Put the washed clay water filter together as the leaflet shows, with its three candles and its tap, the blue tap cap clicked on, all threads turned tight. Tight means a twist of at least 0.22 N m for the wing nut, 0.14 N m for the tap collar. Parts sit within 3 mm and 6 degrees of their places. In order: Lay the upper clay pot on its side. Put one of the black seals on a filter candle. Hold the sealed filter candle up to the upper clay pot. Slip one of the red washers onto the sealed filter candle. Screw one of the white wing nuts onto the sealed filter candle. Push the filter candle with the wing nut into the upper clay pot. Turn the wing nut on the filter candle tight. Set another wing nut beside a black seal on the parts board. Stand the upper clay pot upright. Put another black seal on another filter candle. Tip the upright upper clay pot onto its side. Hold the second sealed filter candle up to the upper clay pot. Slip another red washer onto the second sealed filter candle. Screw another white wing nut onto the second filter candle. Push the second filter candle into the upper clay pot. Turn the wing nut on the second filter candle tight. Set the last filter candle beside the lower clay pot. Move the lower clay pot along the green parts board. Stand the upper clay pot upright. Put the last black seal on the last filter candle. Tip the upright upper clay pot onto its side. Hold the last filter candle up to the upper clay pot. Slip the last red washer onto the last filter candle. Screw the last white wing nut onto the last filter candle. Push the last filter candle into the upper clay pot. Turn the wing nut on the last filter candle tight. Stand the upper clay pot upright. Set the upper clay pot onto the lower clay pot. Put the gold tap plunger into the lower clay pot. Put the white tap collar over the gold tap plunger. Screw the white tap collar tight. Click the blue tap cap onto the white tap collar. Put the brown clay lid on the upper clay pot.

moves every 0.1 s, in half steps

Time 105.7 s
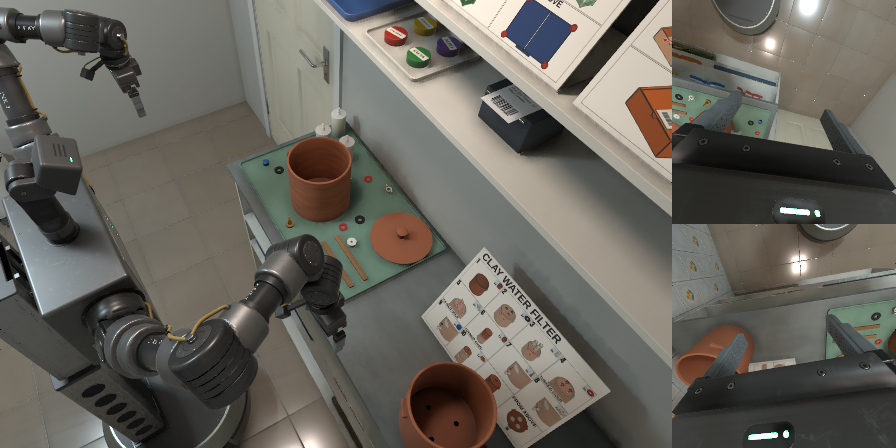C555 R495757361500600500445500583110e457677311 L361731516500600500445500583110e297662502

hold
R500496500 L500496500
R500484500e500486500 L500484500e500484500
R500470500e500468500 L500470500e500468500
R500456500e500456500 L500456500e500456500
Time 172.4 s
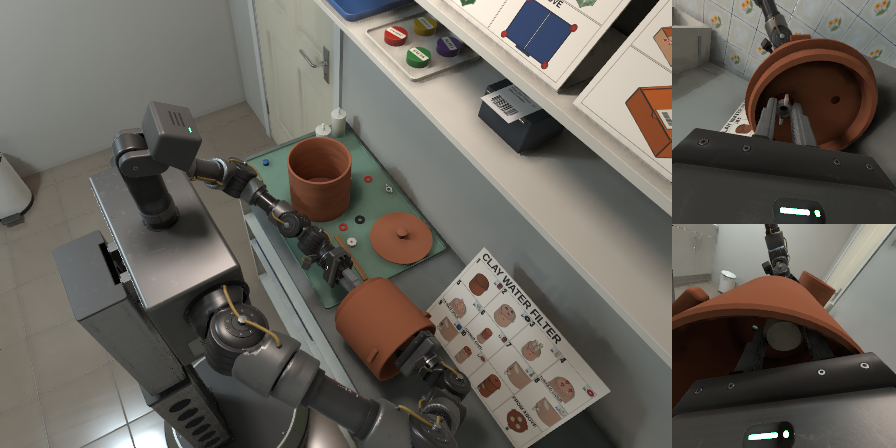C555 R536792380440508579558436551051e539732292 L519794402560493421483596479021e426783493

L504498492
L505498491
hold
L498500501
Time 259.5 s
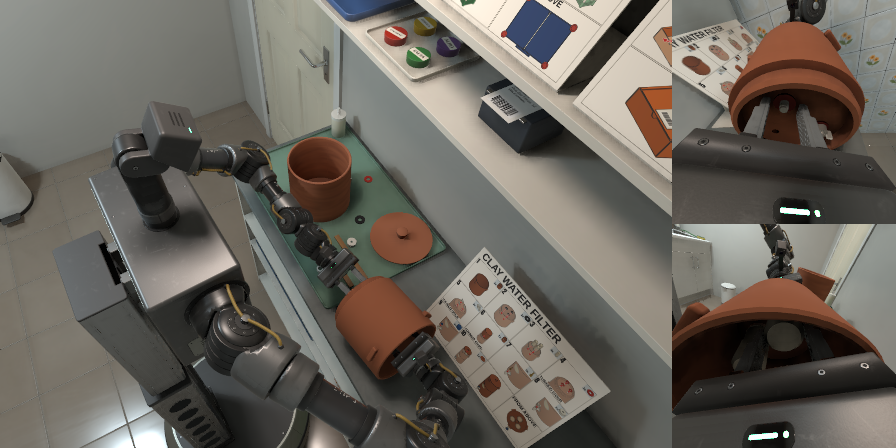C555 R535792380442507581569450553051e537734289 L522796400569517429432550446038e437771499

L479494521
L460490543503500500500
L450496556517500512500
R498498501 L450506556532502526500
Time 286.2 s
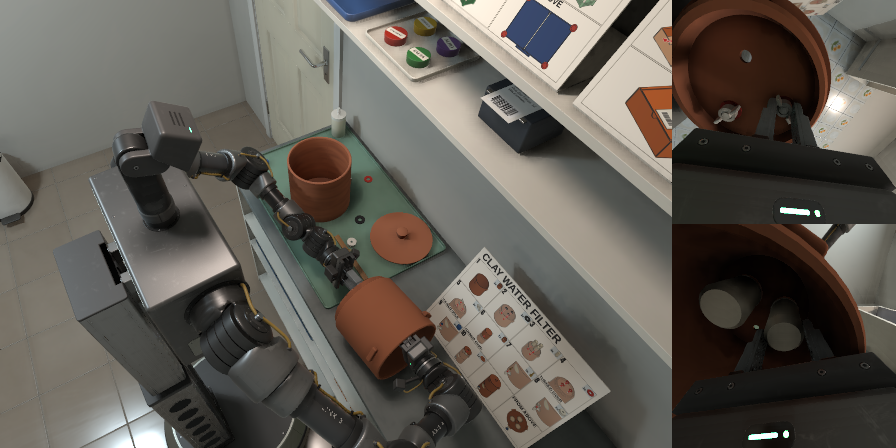C555 R536792381442508581481402495051e528753288 L522794401559492419515403520021e435775496

hold
hold
hold
L498498501515498481500
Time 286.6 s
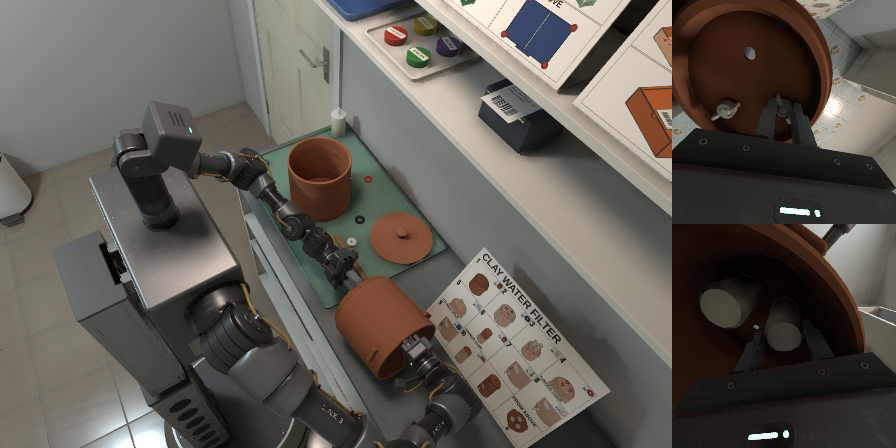C555 R536792381442508581481402495051e528752288 L521794401559492420518404522021e435775495

L498498501530496460500
L498498501538496448500
L498498501537496449500
L500500500528496461500
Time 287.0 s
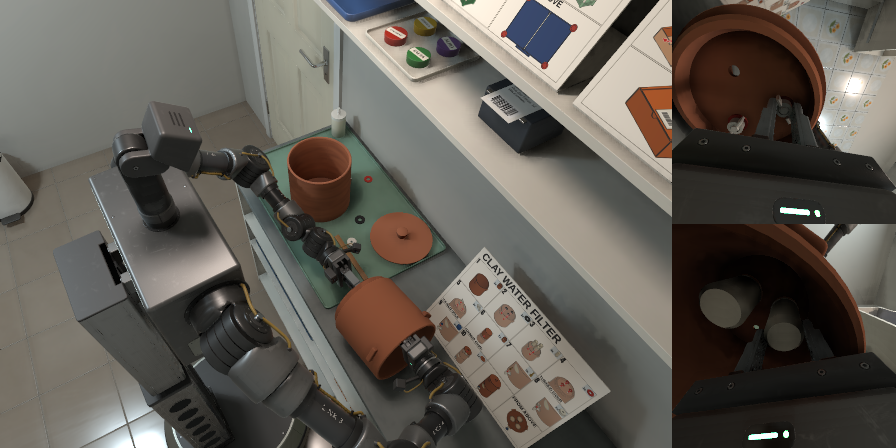C555 R536792381442508581481402495051e528752288 L521794401559492419484401498021e437773496

L498500501519498473500
L498500501515498481500
L498500501514498482500
L500500500514498482500e511488504
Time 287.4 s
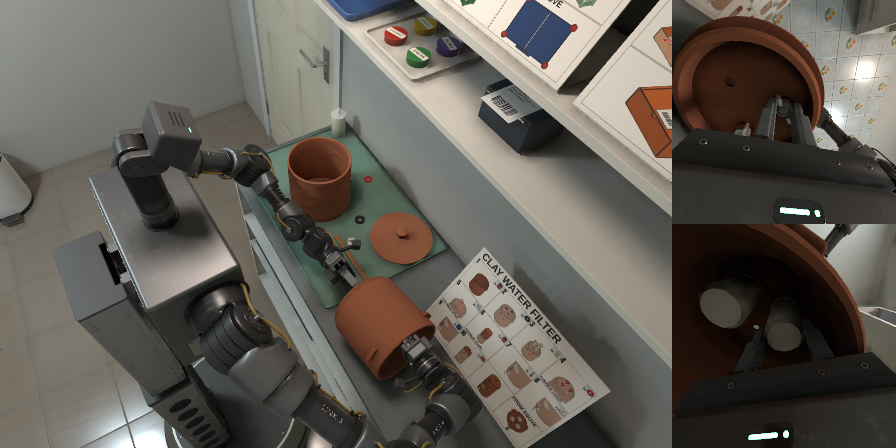C555 R536792381441508581480402495051e528752288 L521794401559492419471405488021e438772496

L500500500514498482500
L500500500514498482500
L500500500514498482500
L498500501514498482500
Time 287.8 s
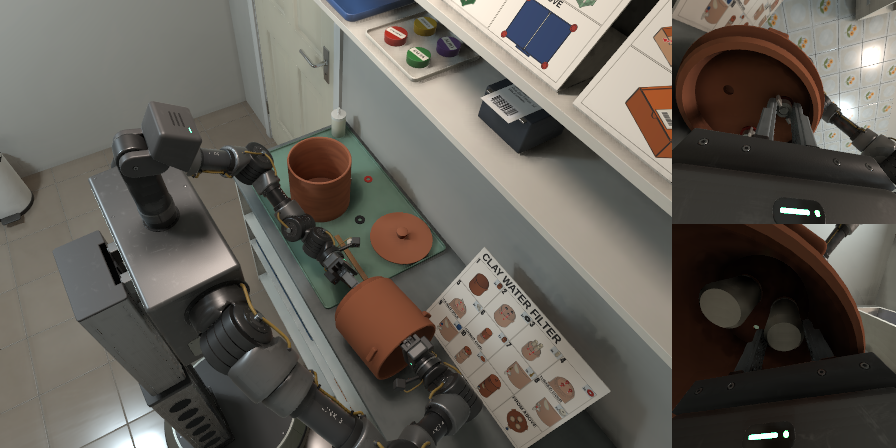C555 R536792381441508581480402495051e528752288 L521794401559492419459411479021e440771497

L500500500514498482500
L500500500514498482500
L500500500514498482500
L500500500514498482500
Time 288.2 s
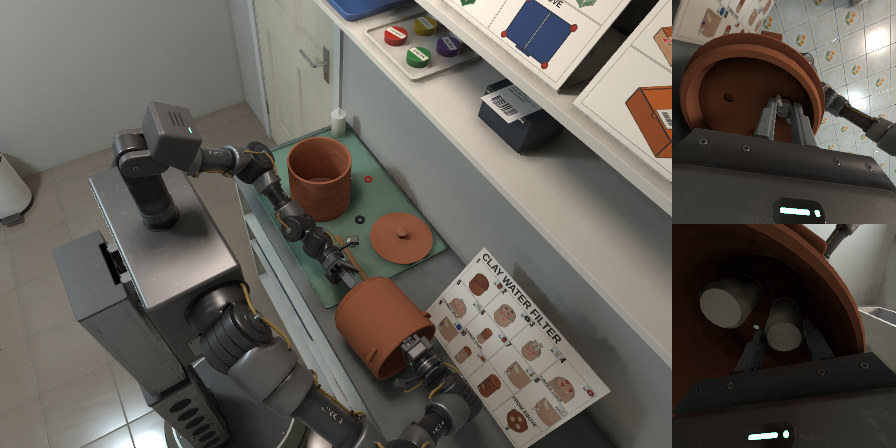C555 R536792381441508581480402495051e528752288 L521794401558492419449419471021e440770497

L500500500514498482500
L500500500514498482500
L500500500514498482500
L500500500514498482500
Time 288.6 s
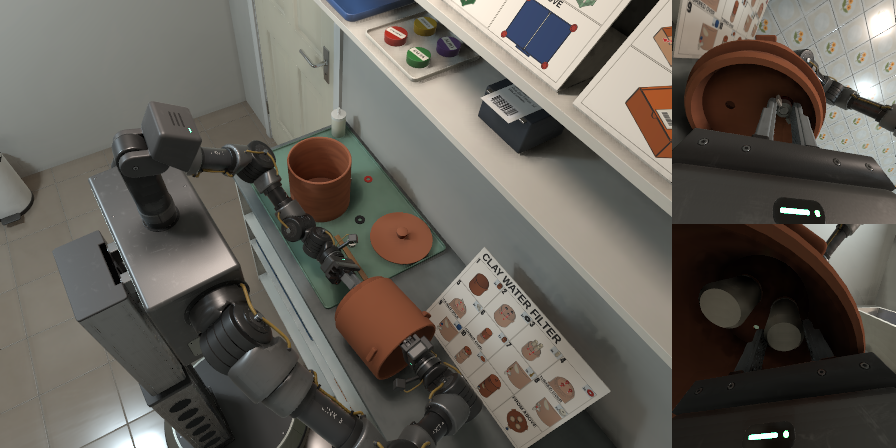C555 R535792381441508581480402495051e528752288 L521794401558492419440428464021e441769497

L500500500514498482500
L500500500514498482500
L500500500514498482500
R500500500 L500500500514498482500
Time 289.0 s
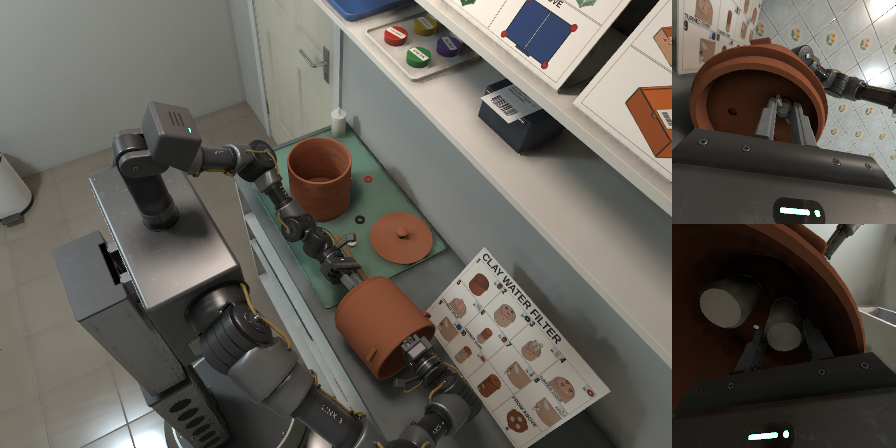C555 R535792381441508581480402495051e528752288 L521794401558492419433439458021e442768497

L500500500514498482500
R500498500500500500500 L500500500496500505500
hold
hold
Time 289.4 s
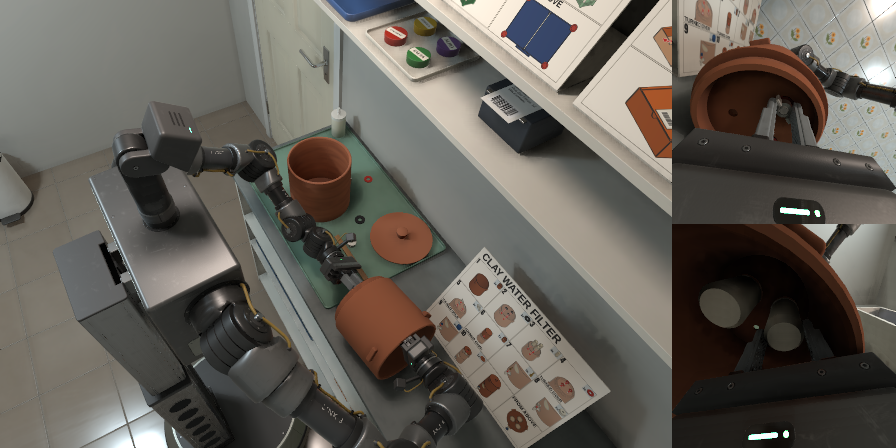C555 R536792381441508581480402496051e529752288 L521794401558492419433439458021e442768497

hold
hold
L497500500507500492500
L498500501512498483500
L500500500517498477500
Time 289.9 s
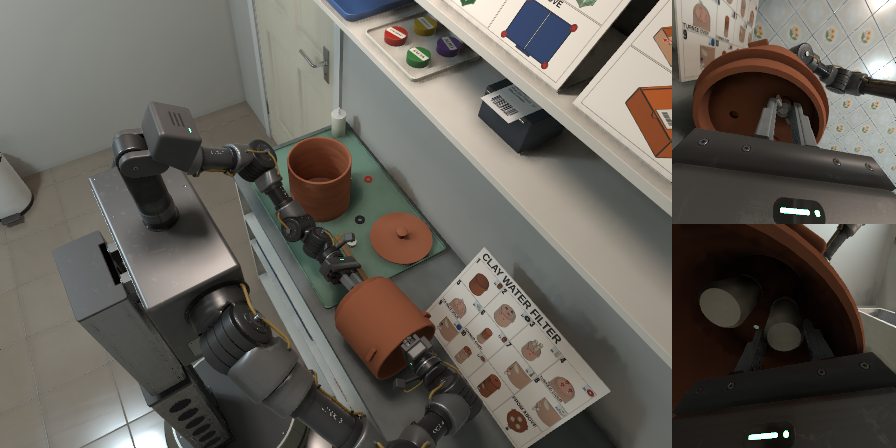C555 R535792381441508581480402495051e529752288 L521794401558492419429446455021e442768497

R500500500 L500500500518498474500
L500500500514498479500
L500500500510498487500
L500500500505498491500
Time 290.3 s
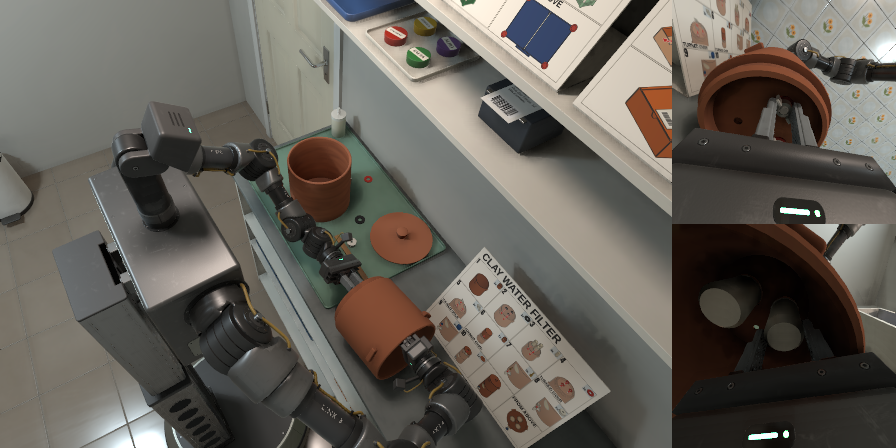C555 R535792381441508581480402495051e529752288 L521794401558492419424458450021e443767497

L500500500505500491500
L500500500507500492500
L500500500507500492500
L501500502504500495500
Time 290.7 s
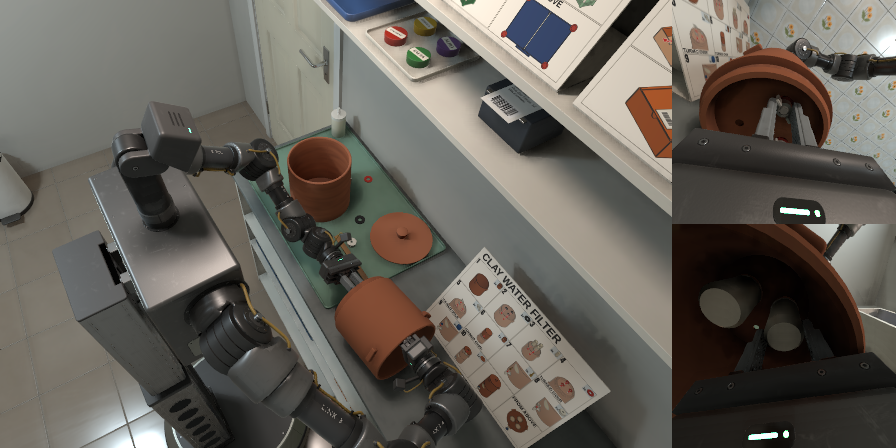C555 R535792381441508581480402495051e529752288 L521794401558492419423463448021e444767497

hold
hold
L500500500502500499526
hold
hold
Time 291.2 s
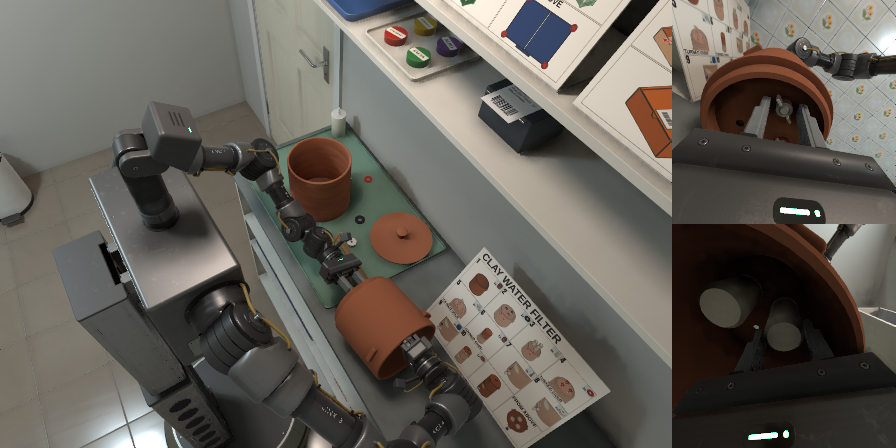C555 R535792381441508581480402495051e529752288 L521794401558492419423463448038e444767497

hold
L495500504
L483502523
L470502546501496502500
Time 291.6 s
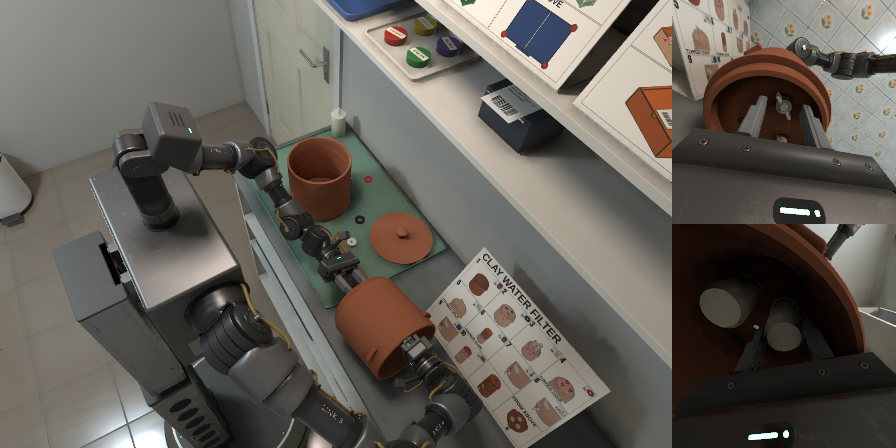C555 R536792381441508581480402495051e528752288 L519795404558493419423464448047e443766498

L471494560509486511500e468470560
L478480560513474523500e472454565
L486460567512464531500
L490444576504458535500
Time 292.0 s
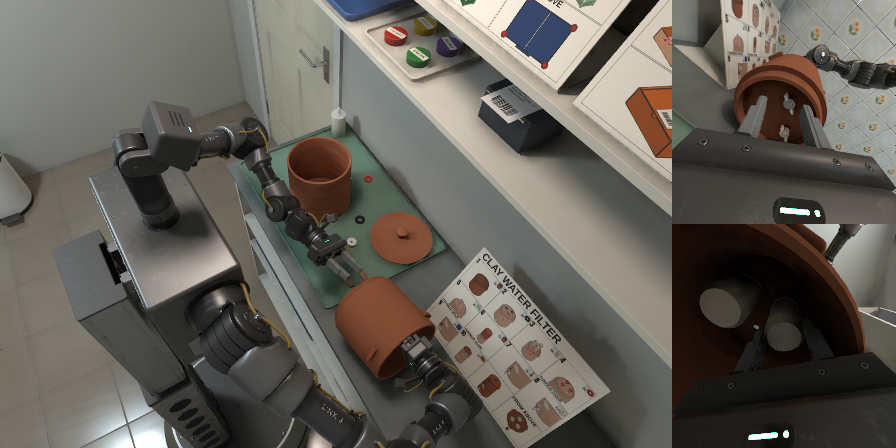C555 R536792381441508581480402495051e529752288 L515789417573509432442456432047e436759511

L491430593497456535500
L490426601490458533500
L491424610484462532500e457416566
L491430613483466531500e458402563
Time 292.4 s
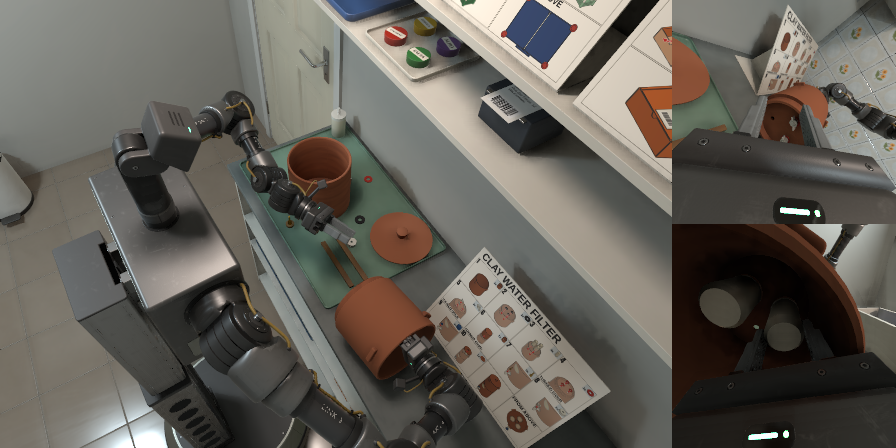C555 R535792381441508581480402495051e529752288 L513776435585521451471442424047e426746524

L491436616482468529500e450396559
L487444618480472526500e439398552
L487452621481476525500e430396546
L486458627484480522500e419402539
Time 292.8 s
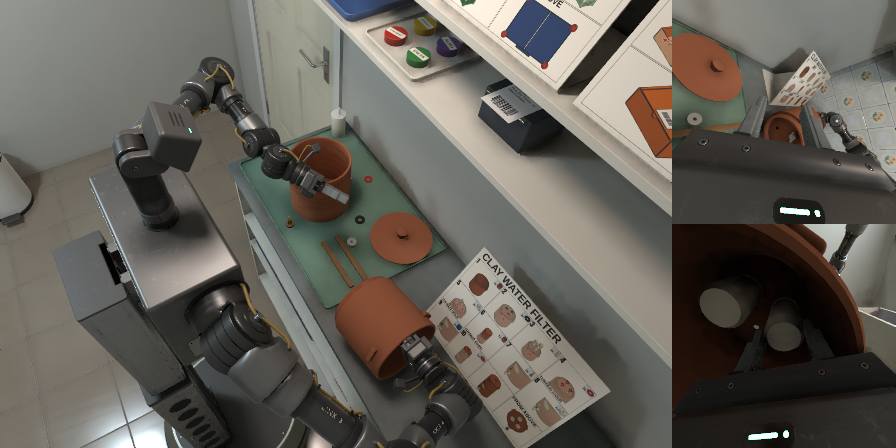C555 R535792381441508581480402495051e528752288 L510764461588533466500428430047e414725535

L485466628486484521500e416412529
L483476629487486520500e416426522
L483484629492488519500
L483490629495490519500
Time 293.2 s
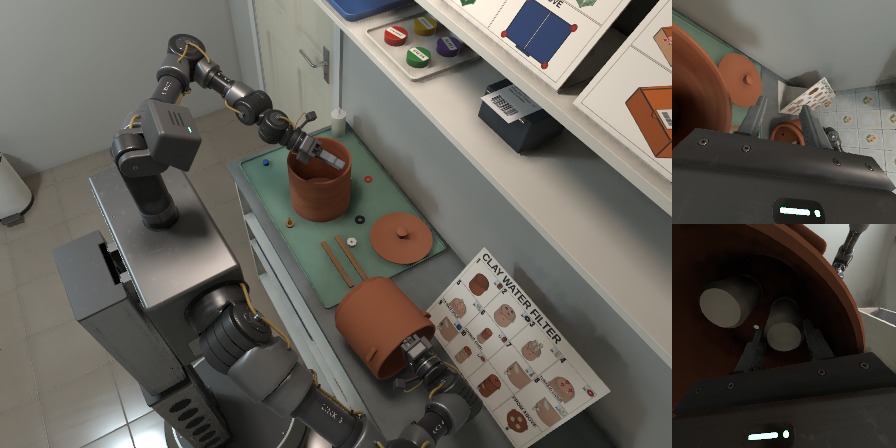C555 R535792381441508581480402495051e529752288 L506759484587540471514424436047e397710539

L483496632499494518500
L481502633502496519500
L480510631507498520500e464474500
L480514629510498520500e483474498
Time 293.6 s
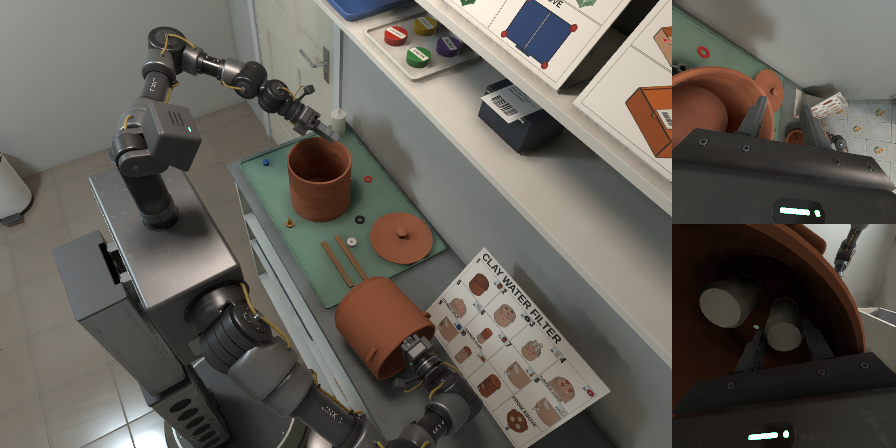C555 R535792381441508581480402495051e529752288 L501760514581553475527428436047e386705539

L482520630516498521500e492476499
L480526631519500521500e504482499
L480530631523502523500e522482499
L480536631527500522500e533480497
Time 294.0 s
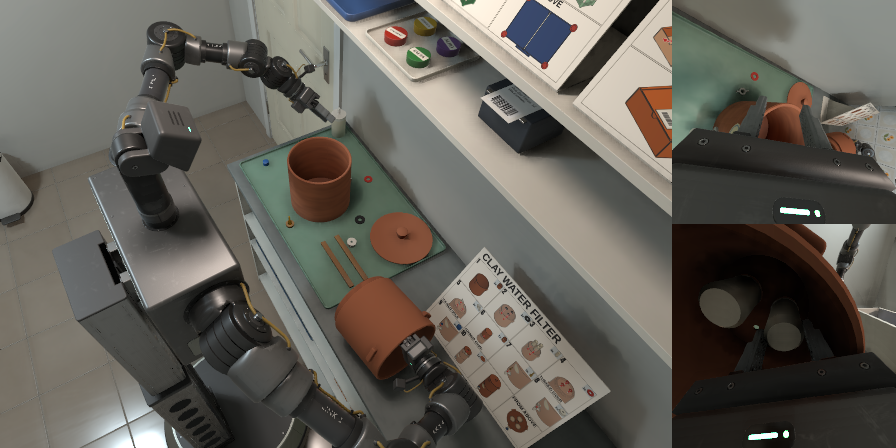C555 R535792381441508581480402495051e529752288 L497765540572567482537442428047e386701539

L483542629534500524500e545480496
L484546631538500526500e561482494
L488550628545498529500e568496493
L491560626550492529500
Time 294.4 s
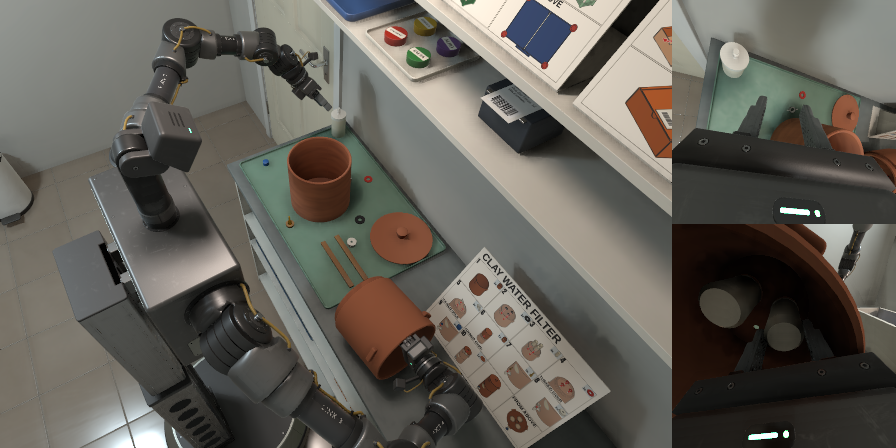C555 R535792381441508581480402495051e528752288 L493775567558581503546470416047e397698538

L501570613550486529500
L511572593545484526500e585534485
L518562559531488517500
L519548528
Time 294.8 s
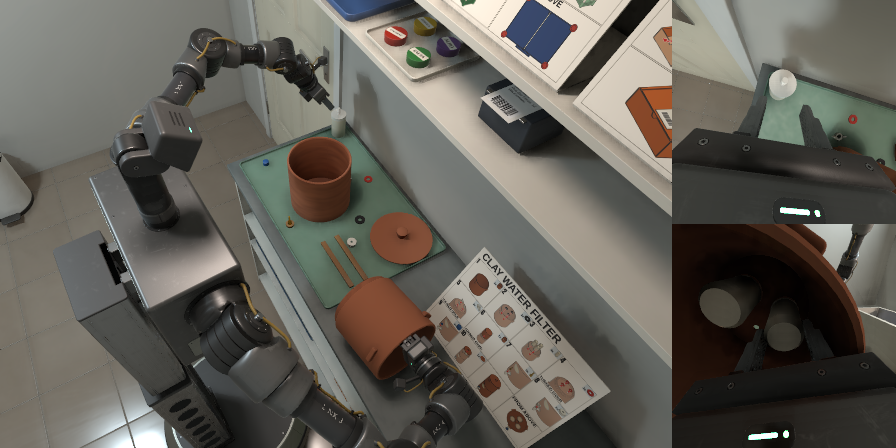C555 R536792381441508581480402495051e528752288 L495786582544586527555498416047e412704536

L516530511
L510518503503500500500
L504510502
hold
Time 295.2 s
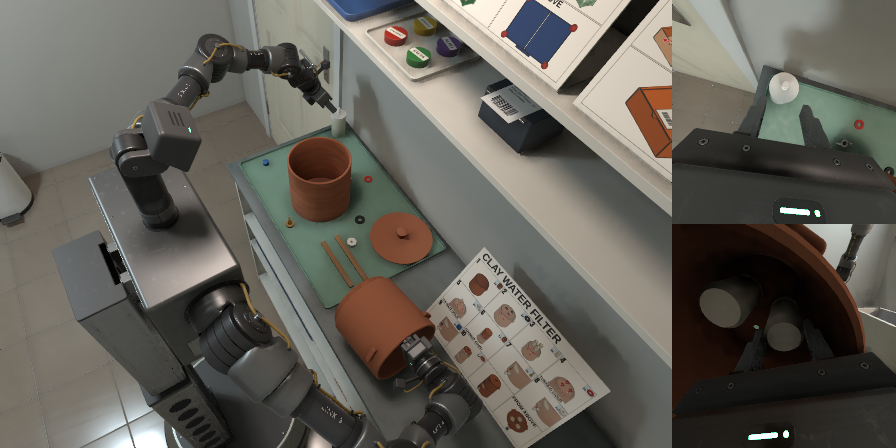C555 R535792381441508581480402495051e528752288 L497791584543585529555500417047e417707535

hold
hold
hold
L515530509500500500525
L527562519
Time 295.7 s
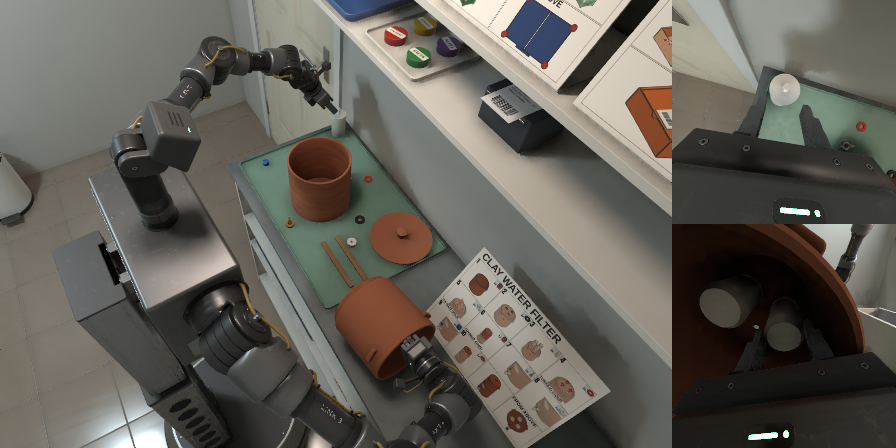C555 R535792380442508581479402495051e529752288 L498795585543585529555500417049e418709534

L535578523
L535570523
L529556518
L521542514
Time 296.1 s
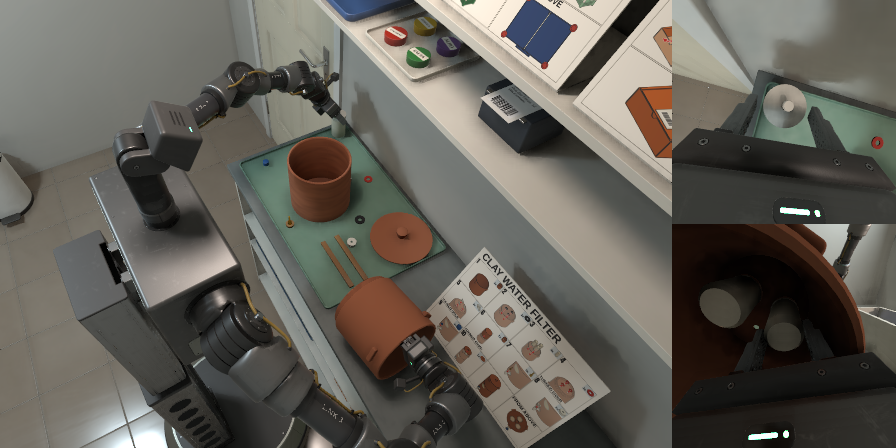C555 R536792381441508581480402496051e528752288 L505808589543586528555500417072e432723527

L512524509
hold
hold
hold
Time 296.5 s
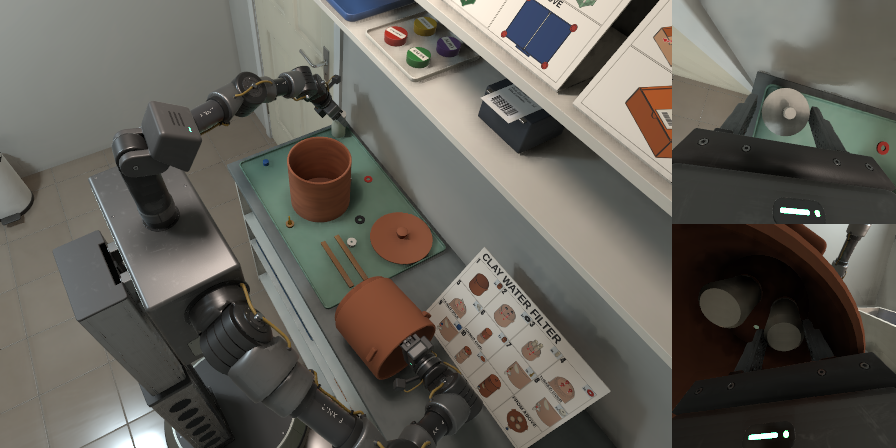C555 R536792381441508581480402495051e528752288 L506810590543585529555500417072e437729524

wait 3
L502498499
hold
hold
L499500498
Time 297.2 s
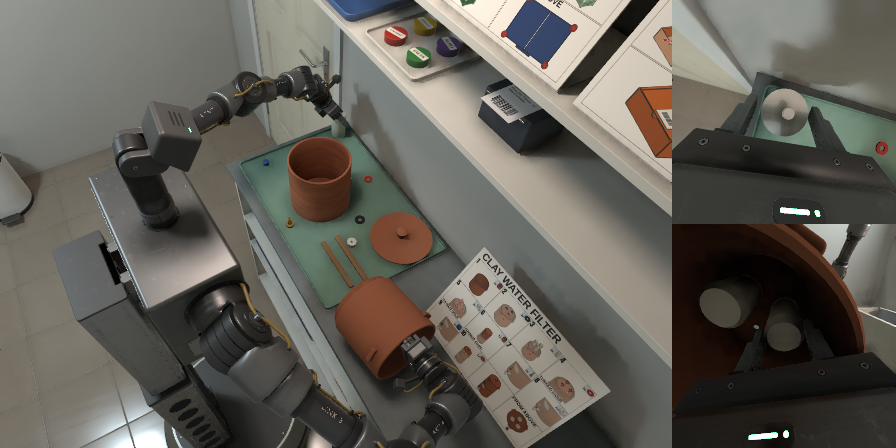C555 R535792381441508581480402495051e528752288 L506810590543585529555500417072e437728524

hold
hold
L500500500500500500460
L500500500500500500460
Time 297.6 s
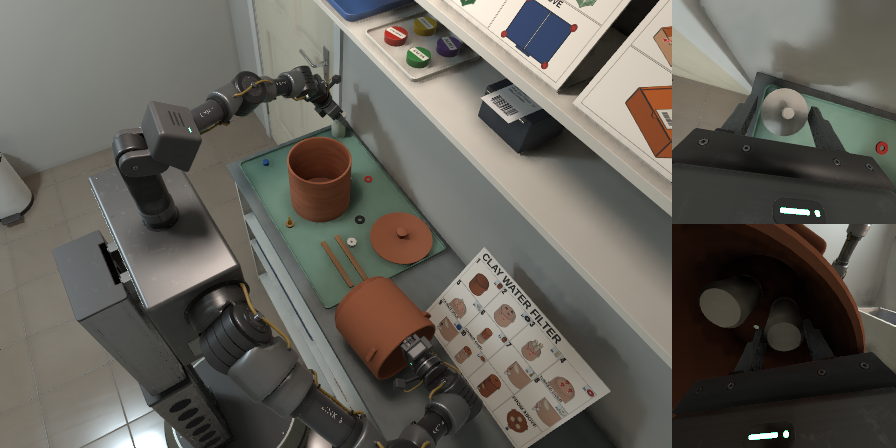C555 R535792381441508581480402495051e528752288 L506810590543585529555500417063e437728524

L500500500500500500460
L500498500500500500460
L500498500500500500490
L500498500502500499490
L499484498500500500490
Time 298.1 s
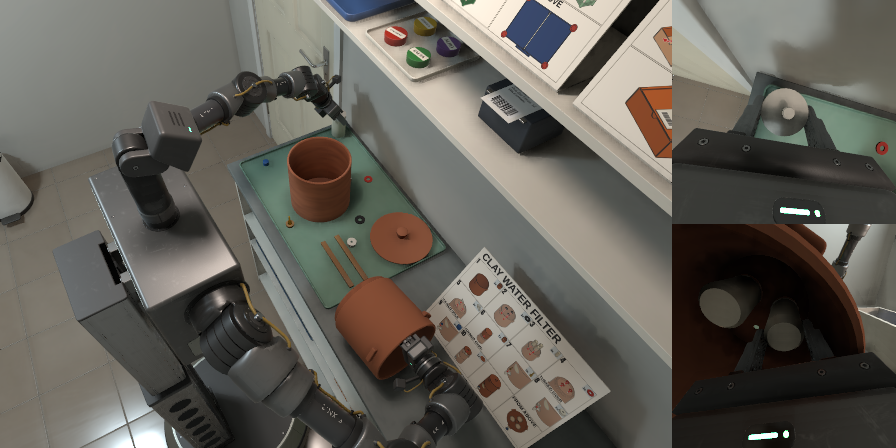C555 R536792381441508581480402495051e528752288 L506810590544585529555500417054e437728524

L497456500
L488432484493512500500
L468420452484534505500
L445428421476550508500
